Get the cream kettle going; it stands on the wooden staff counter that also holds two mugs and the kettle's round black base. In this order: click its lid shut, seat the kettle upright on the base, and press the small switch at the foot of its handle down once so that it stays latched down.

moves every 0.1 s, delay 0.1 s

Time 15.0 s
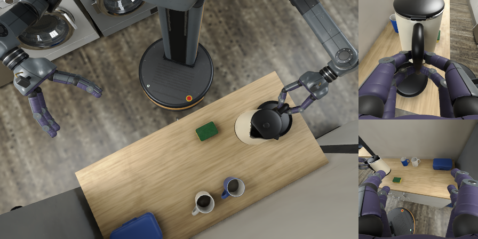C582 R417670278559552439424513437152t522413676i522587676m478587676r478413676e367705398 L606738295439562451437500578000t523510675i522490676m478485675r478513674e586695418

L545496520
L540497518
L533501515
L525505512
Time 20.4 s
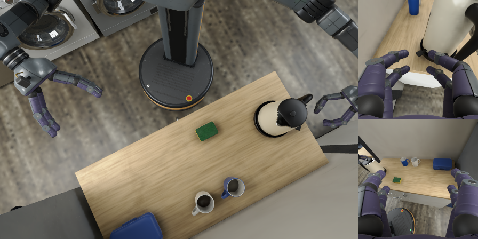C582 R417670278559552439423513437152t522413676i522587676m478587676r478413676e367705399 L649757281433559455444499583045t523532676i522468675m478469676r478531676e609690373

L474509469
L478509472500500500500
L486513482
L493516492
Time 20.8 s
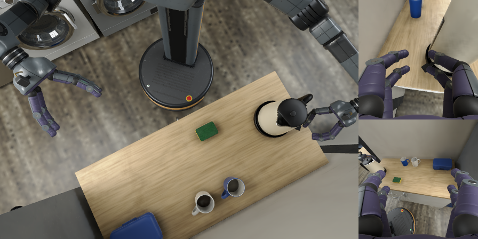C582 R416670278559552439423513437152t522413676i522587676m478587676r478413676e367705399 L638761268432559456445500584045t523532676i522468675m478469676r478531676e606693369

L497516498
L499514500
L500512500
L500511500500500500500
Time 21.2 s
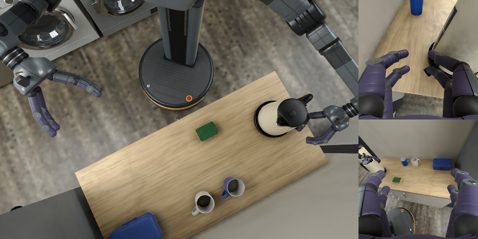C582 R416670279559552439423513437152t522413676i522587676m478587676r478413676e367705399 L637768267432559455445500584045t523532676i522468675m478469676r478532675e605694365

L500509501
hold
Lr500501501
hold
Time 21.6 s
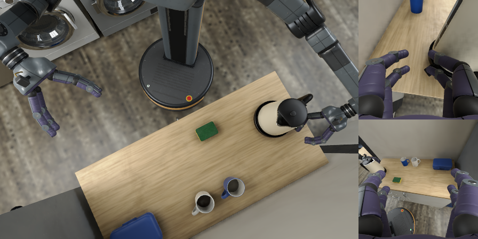C582 R416670279559552439423513437152t522413676i522587676m478587676r478413676e367705399 L637770267432558456445500584045t523532676i522468675m478469676r478531675e605694364

L500501500
L500494500
L501484501e504496511
L504474502e506493513
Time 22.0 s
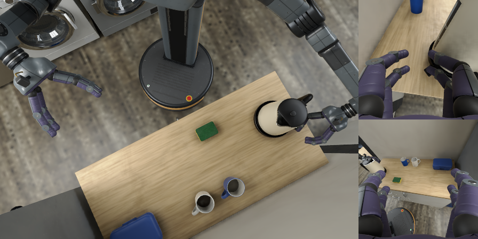C582 R417670278559552439424513437152t522413676i522587676m478587676r478413676e367705399 L637767267432559456445500583045t523532676i522468675m478469676r478532676e606694367

L509469505t500504500i500497501m500496500r500504500e507491511
L518467509t500512500i500488501m500487500r500512500
L526467512t500515500i500485500m500484500r500515500
L530467513
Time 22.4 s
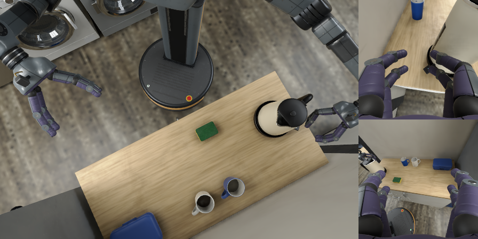C582 R416670279559552439424513437152t522413676i522587676m478587676r478413676e367705399 L644753271433559455445500583065t523542676i522459676m478459676r478541676e609689370

L532468514
L530469513
L526472513
L520478510
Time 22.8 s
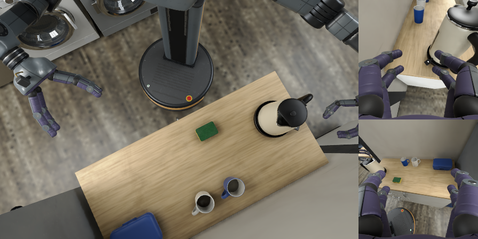C582 R417670278559552439424513437152t522413676i522587676m478587676r478413676e367705399 L657740276432559455445500583075t523547676i522453676m478453676r478547676e614681366

L514485506
L507493502
hold
hold
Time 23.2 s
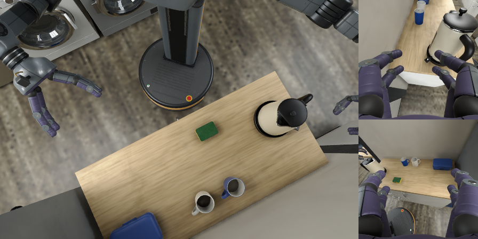C582 R417670278559552439423513437152t522413676i522587676m478587676r478413676e367705399 L661736278432559455445500584075t523547676i522453676m478453676r478547676e615678364

hold
hold
hold
hold
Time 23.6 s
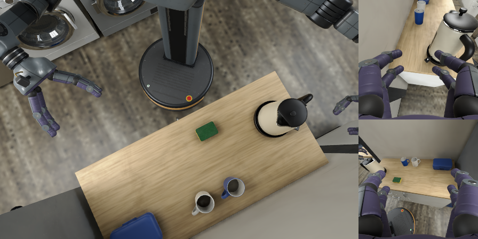C582 R416670279559552439423513437152t522413676i522587676m478587676r478413676e367705399 L661736278432559455445500584075t523547676i522453676m478453676r478547676e615678364

hold
hold
hold
hold
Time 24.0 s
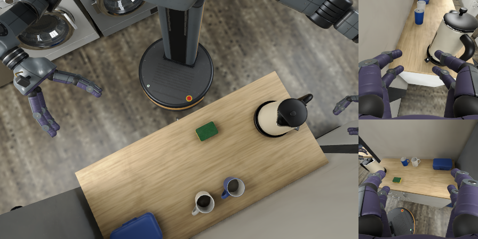C582 R417670278559552439423513437152t522413676i522587676m478587676r478413676e367705399 L661736278432559455445500584075t523547676i522453676m478453676r478547676e615678364

done
